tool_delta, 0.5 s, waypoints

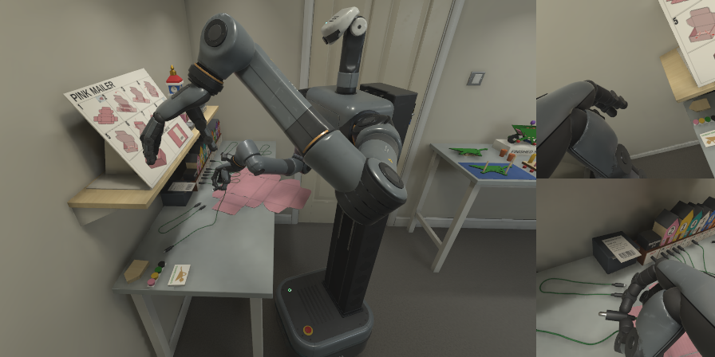R -206 582 898, -30 90 -32, -57 10 82, 0, tips 17 33 108, 25 54 109, 6 45 64, -14 43 56. L -175 221 493, 0 100 0, 96 0 27, 96, tips 17 13 122, 29 -106 123, 6 -107 125, -18 -107 121. Base. Camera 743, 0 51 86, 100 0 0

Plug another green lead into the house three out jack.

R522463514505499490499t502506498i500495497m500500501r500500500 L496502499 B500500455
